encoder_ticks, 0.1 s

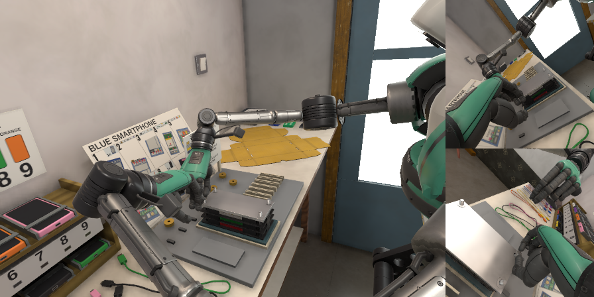R joints 82 6 -68 49 100 -76 -64, 568 70 94, 1 4 -100, -18 98 3, 3, tips 17 34 106, 18 58 108, 7 45 63, -10 43 56, -22 42 51. L joints 54 47 -28 84 111 -90 -64, 505 201 166, 0 -35 -94, 1 94 -35, 17, tips 15 -31 125, 23 -63 125, 6 -63 125, -10 -41 66, -21 -39 59. Torso joints 259. Base. Camera 198 558 494, 47 -79 -38, -87 -48 -9
2982,2115,1272,2604,3188,1182,1321,3,17,34,106,18,58,108,7,45,63,-10,43,56,-22,42,51,2661,2577,1731,3003,3316,1024,1318,17,15,-31,125,23,-63,125,6,-63,125,-10,-41,66,-21,-39,59,259,0,0,2048

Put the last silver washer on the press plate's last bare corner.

2979,2113,1272,2601,3187,1184,1317,0,18,38,104,19,54,105,7,45,63,-10,43,56,-21,41,52,2661,2577,1731,3003,3316,1024,1318,17,15,-31,125,23,-63,125,6,-62,125,-10,-40,65,-22,-40,59,259,0,0,2048
